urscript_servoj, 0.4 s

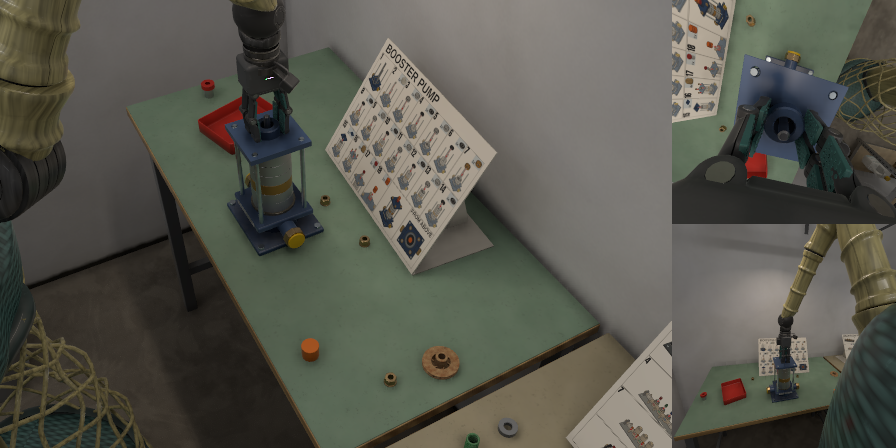R joints 162 18 -27 132 -17 -25 -55, 473 -469 255, -1 0 -100, -63 77 1, 45. Torso joints 706. Base. Camera -584 -813 1112, 69 14 -71, 20 -98 0
servoj([2.8225, 0.3129, -0.4632, 2.3003, -0.2950, -0.4424, -0.9582])
rq_move(153)
set_torso([0.706])
set_base([0.000, 0.000, 0.0000])

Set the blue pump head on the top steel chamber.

servoj([2.7964, 0.3209, -0.4626, 2.3044, -0.2997, -0.4110, -0.9553])
rq_move(178)
set_base([0.000, 0.000, 0.0003])
